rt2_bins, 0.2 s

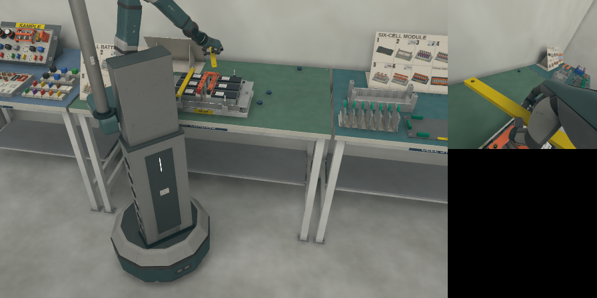R 159 -463 1070, 37 -13 -92, -33 -94 1, 11, tips 18 29 107, 18 63 108, 6 45 63. Base. Camera -1474 427 1947, 67 -39 -63, -51 -86 -1

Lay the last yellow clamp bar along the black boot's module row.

0 128 128 128 128 128 128 255 128 128 128 128 128 128 128 128 128 128 128 106
